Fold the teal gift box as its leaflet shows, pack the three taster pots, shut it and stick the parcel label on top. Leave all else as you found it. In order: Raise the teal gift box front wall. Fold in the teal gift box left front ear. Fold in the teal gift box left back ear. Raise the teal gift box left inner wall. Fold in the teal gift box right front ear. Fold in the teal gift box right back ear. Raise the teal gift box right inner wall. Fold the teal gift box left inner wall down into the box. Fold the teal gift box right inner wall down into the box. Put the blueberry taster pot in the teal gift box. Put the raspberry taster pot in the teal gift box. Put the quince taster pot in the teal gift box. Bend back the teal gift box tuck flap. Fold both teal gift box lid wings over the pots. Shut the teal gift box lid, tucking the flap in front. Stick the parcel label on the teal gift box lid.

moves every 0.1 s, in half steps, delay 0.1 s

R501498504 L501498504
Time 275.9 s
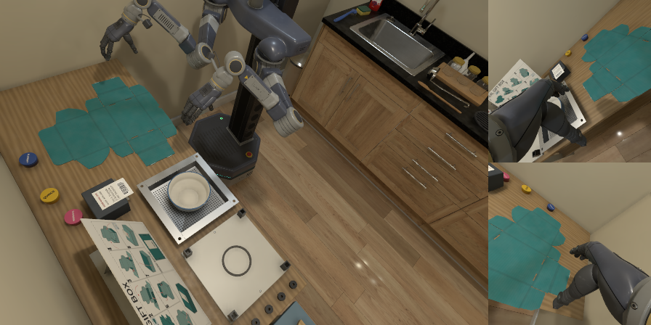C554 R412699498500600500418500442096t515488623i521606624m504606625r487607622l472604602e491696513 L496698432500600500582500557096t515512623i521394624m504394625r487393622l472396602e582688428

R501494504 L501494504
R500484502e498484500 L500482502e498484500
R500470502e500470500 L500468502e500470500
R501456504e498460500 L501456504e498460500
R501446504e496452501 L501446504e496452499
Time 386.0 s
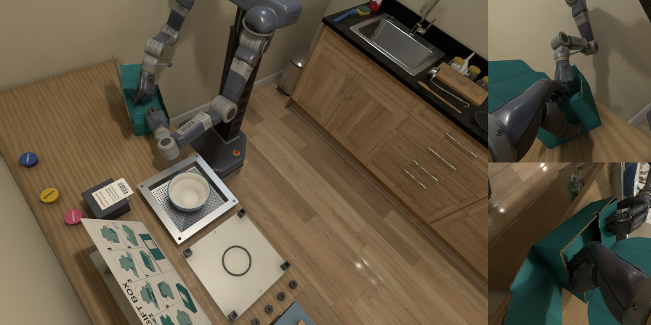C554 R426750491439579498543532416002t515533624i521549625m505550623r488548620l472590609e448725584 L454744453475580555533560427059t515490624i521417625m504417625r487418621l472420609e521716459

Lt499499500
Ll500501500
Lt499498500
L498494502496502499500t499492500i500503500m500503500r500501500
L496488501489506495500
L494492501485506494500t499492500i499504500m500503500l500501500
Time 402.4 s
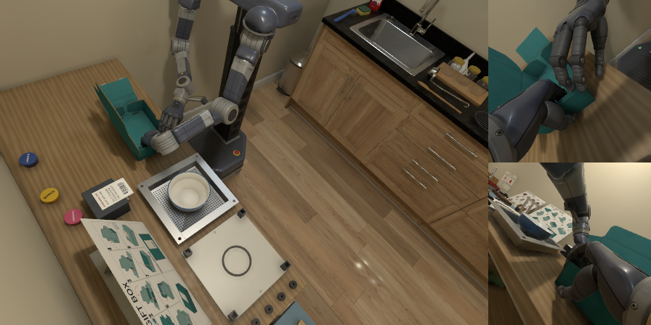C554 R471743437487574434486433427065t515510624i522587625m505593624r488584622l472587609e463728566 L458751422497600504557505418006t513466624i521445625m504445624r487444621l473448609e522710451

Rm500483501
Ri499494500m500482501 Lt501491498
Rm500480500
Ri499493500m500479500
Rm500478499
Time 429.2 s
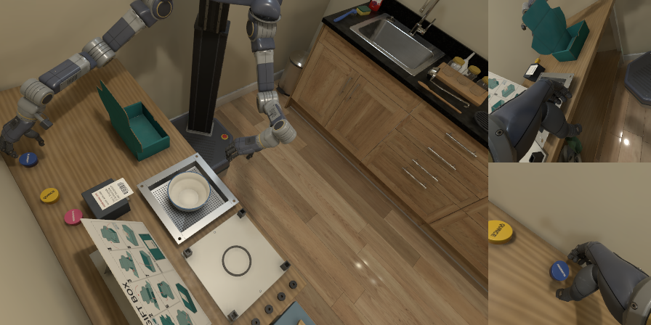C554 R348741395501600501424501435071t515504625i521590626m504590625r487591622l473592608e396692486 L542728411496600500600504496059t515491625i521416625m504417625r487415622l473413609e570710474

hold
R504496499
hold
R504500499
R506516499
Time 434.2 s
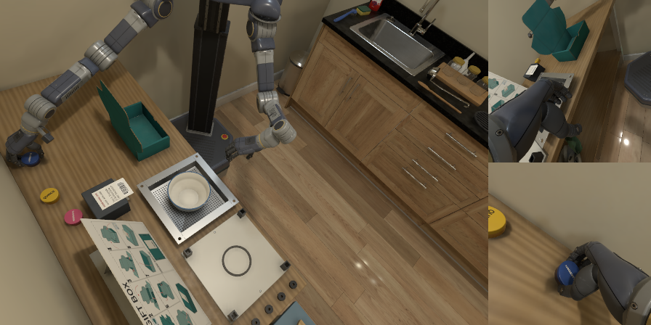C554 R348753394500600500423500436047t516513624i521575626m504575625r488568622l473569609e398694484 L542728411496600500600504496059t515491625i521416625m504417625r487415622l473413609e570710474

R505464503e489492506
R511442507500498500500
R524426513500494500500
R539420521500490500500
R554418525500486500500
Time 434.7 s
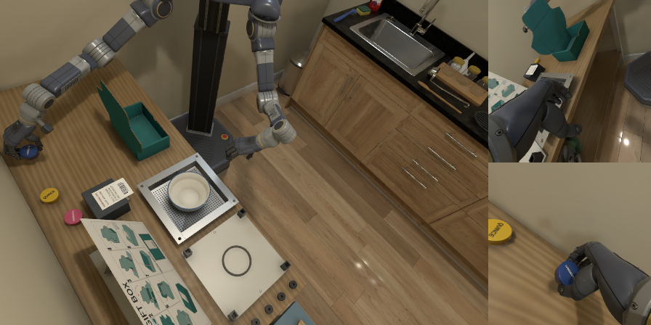C554 R353737396500600500426500433047t516513624i521575626m504575625r487568622l473569609e395695490 L542728411496600500600504496059t515491625i521416625m504417625r487415622l473413609e570710474

R566418525500484500500
R574420524502484500500e490504517
R577422520502484500500
R579424515502484498500
R582426511502484498500
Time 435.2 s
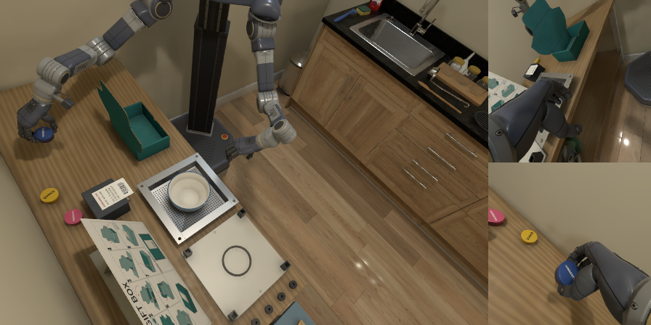C554 R372716402500600500436500423047t516513624i521575626m504575625r487568622l473569609e393697494 L542728411496600500600504496059t515491625i521416625m504417625r487415622l473413609e570710474

R585430502500484500500t500518498
R588432496500486500500
R590436492502488498500e507470463
R593444487502488498500e510468458
R597452483500488500500e518470453
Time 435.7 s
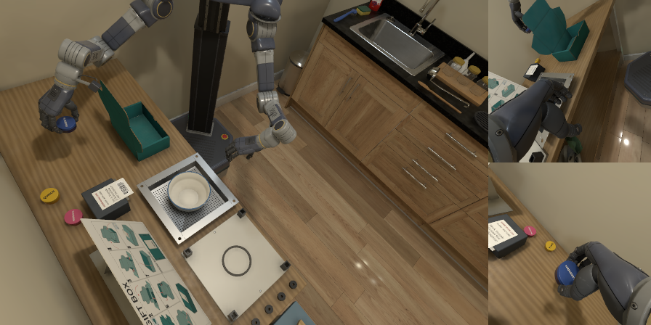C554 R399697400500600500448500415047t515513625i521575626m504575625r487568622l473569609e395691486 L542728411496600500600504496059t515491625i521416625m504417625r487415622l473413609e570710474

R598460478500490500500e525472450
R600466478500492500500
R602476482500492500500
R605488485500492500500
R606498491500492498500
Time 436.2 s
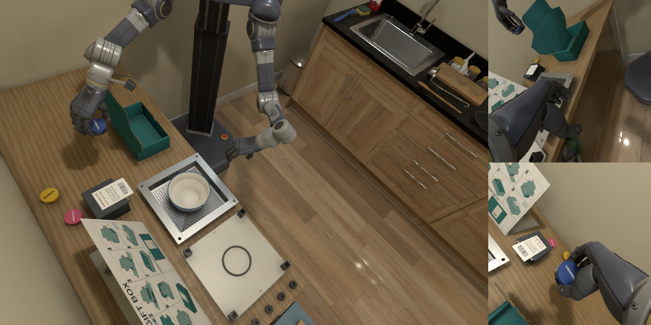C554 R424691394500600500454500411047t515513625i521575626m504575625r487568622l473569609e404686473 L542728411496600500600504496059t515491625i521416625m504417625r487415622l473413609e570710474

R605508500500494498500e541498472
R602518508500494500500
R597526519
R593536530500498500500
R584544541
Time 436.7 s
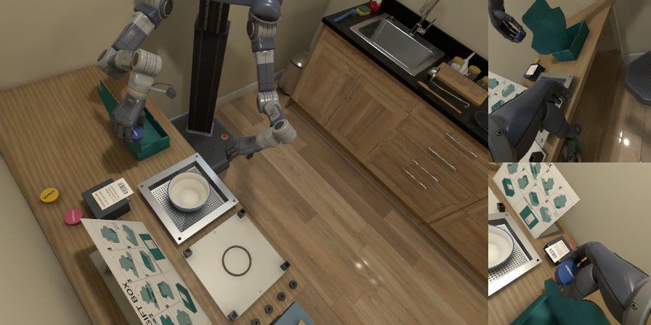C554 R455699399500600500458500409047t515513625i521575626m504575625r487568622l473569609e416689468 L542728411496600500600504496059t515491625i521416625m504417625r487415622l473413609e570710474

R572552553500502500500e526536511
R555560561500506498500
R532566568500510498500
R508570572502514500500
R481568569502518500500
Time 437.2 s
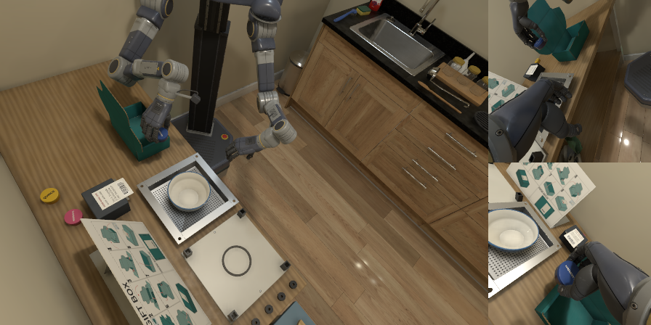C554 R465715414500600500452500412047t515513625i521575626m504575625r487568622l473569609e421702476 L542728411496600500600504496059t515491625i521416625m504417625r487415622l473413609e570710474

R456566563500520500500e479552566
R443562552500522500500e473546570
R437558539500522500500e479540569
R449544525502516500500
R476520513
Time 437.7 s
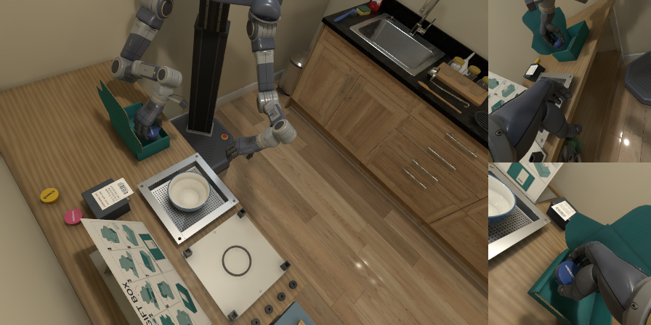C554 R451731427501600500436500423047t515513625i521575626m504575625r487568622l473569609e415715494 L542728411496600500600504496059t515491625i521416625m504417625r487415622l473413609e570710474

hold
R500498502500500502500
hold
hold
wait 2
R498500500
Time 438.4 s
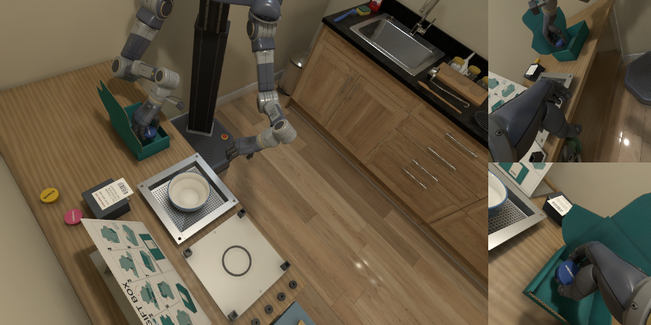C554 R450732427500600500436500423047t515513625i521575626m504575625r487568622l473569609e415715495 L542728411496600500600504496059t515491625i521416625m504417625r487415622l473413609e570710474

hold
hold
hold
R499520504
R499544506500498500500
R499554504
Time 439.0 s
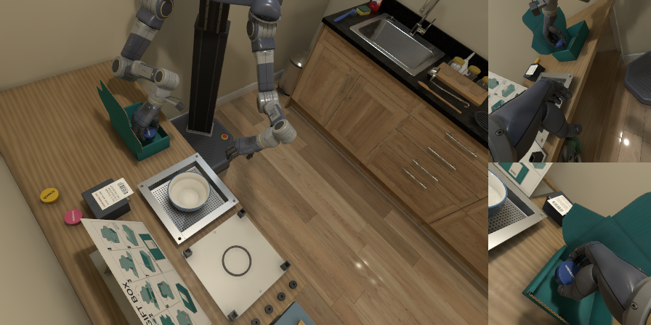C554 R450736427500600500436500423047t515513625i521575626m504575625r487568622l473569609e416717498 L542728411496600500600504496059t515491625i521416625m504417625r487415622l473413609e570710474

R501554504e504514530
R501550504e504512526
R498544502e505510522
R500536502e504508516
R500526502
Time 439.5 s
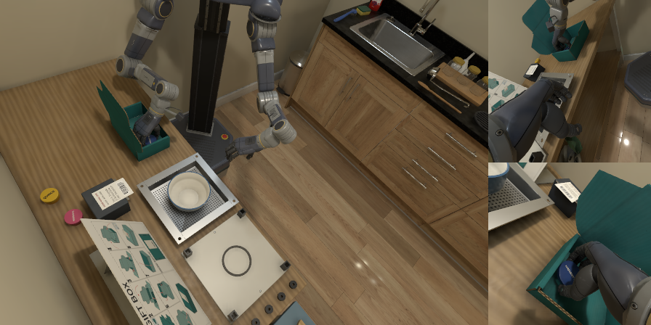C554 R450750427500600501436500423047t515513625i521575626m504575625r487568622l473569609e417721506 L542728411496600500600504496059t515491625i521416625m504417625r487415622l473413609e570710474

R500512502
hold
hold
Re509506507
Re528516516
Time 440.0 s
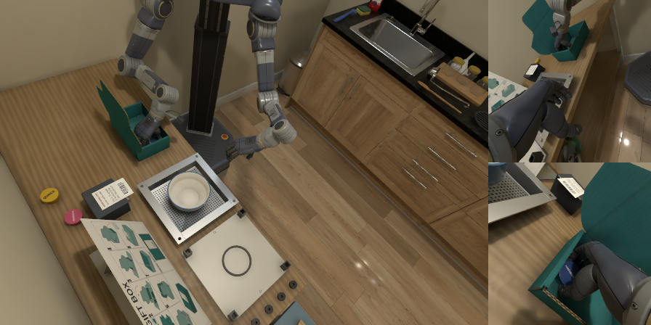C554 R450752427500600500436500423047t515513625i521575626m504575625r487568622l473569609e418722507 L542728411496600500600504496059t515491625i521416625m504417625r487415622l473413609e570710474

Re539520521
Re541518521
Re539516519
Re537514517
Re534512515
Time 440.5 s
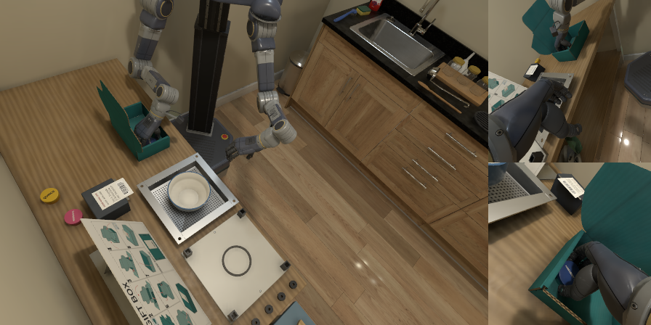C554 R450752427500600500436500423047t515513625i521575626m503575625r487568622l473569609e429726513 L542728411496600500600504496059t515491625i521416625m504417625r487415622l473413609e570710474

hold
hold
R498500500i500489498m501493499 L499496504500498500500t500501500i500499500m500499500r500499500l500499500
Rt500508499i500495499m501496499 L490484514500486502500t500509500i500491500m500490500r500491500l500493499
R498496502t500499500i500501500m500501500 L481472525501472504500l500493498
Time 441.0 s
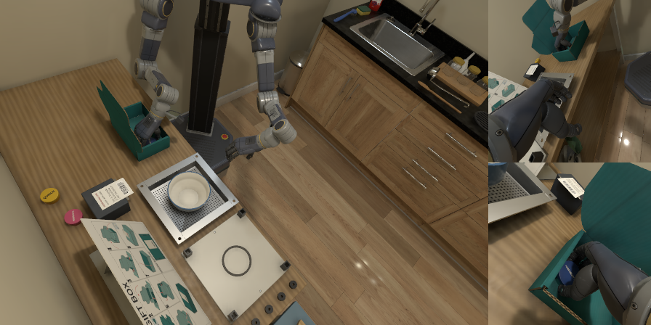C554 R450752427500600500436500423047t515512625i521575625m504575625r487568622l473569609e431727514 L542728411496600500600504498061t515491625i521415625m504416625r487415622l473412609e569711475

R498488502t500499500i500502500m500502500r500502500l500502500 L478466529499466504500
R500476502t500498500i500503500m499503500r500504500l500504500 L480466529499466504500l500498499
R500458502t500497500i500504500m500504500r500505500l500505500 L480466529501468504500l499497499
R500442502t500493500i500510500m500510500r500512500l500513500 L478466529500468502500
R503432504500498500500t500489500i500515500m500515500r500521500l500522498 L478468529498466502500
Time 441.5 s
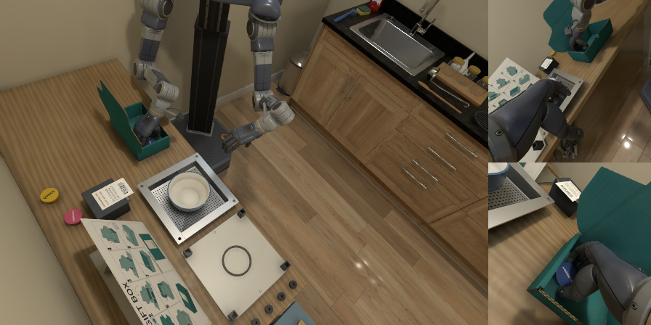C554 R450745427500600500436500423056t515508625i521580626m504579625r487573622l473574609e430726509 L536719419492600498595508529078t514500625i521407625m504407625r487407622l473407608e565718483

R507428509498494500500t500493500r500519500 L478468529499466504500
R517430520498484500500 L478466529499466504500
R526438529498476500500i500501500 L478466529498468502500
R522446527498470502500m501500500 L478466529498468502500
R513448520498466502500 L480466529499466504500
